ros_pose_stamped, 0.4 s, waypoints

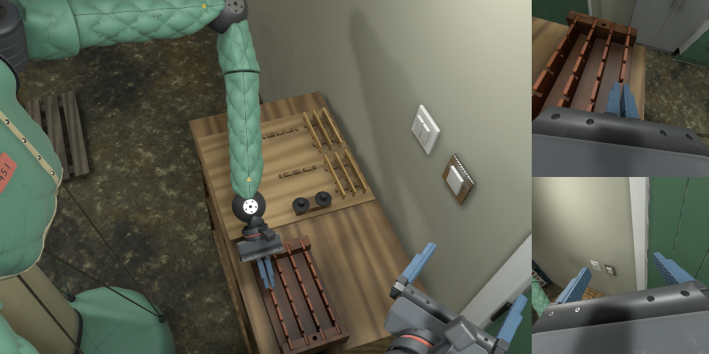R 879 -307 691, 65 75 -12, 76 -65 7, 110. L 632 -37 66, 24 -77 -59, -96 -29 0, 5. Camera 612 -566 1285, 1 58 -81, 100 -2 0
right_pose: {position: {x: 0.8789, y: -0.3069, z: 0.6911}, orientation: {x: -0.669, y: -0.335, z: -0.613, w: 0.255}}
right_gripper: {position: 0.1100}
left_pose: {position: {x: 0.6320, y: -0.0366, z: 0.0656}, orientation: {x: 0.718, y: -0.531, z: 0.363, w: 0.267}}
left_gripper: {position: 0.0046}

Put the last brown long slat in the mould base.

right_pose: {position: {x: 0.8788, y: -0.3072, z: 0.6911}, orientation: {x: -0.669, y: -0.335, z: -0.613, w: 0.255}}
left_pose: {position: {x: 0.6313, y: -0.0360, z: 0.0569}, orientation: {x: 0.716, y: -0.528, z: 0.367, w: 0.271}}
left_gripper: {position: 0.0004}
